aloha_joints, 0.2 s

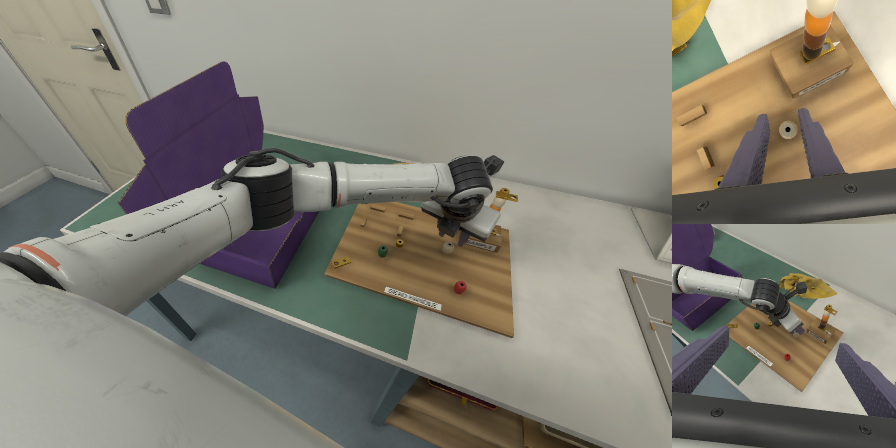R joints 72 62 -20 134 -82 89 35, 396 -168 428, 57 52 -63, 61 -78 -9, 128. L joints 72 6 -83 62 -128 67 48, 643 -14 61, 45 -11 -89, -23 -97 0, 35. Torso joints 387. Base. Head 27 47. Camera 141 36 556, 61 31 -73, 45 -89 0
[1.253, 0.097, -1.442, 1.088, -2.240, 1.167, 0.833, 0.27, 1.250, 1.078, -0.357, 2.335, -1.435, 1.555, 0.602, 1.00, 0.387, 0.000, 0.000, 0.000, 0.470, 0.820]

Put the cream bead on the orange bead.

[1.228, 0.086, -1.455, 1.063, -2.257, 1.137, 0.835, 0.27, 1.250, 1.078, -0.357, 2.335, -1.435, 1.555, 0.602, 1.00, 0.387, 0.000, 0.000, 0.000, 0.468, 0.820]
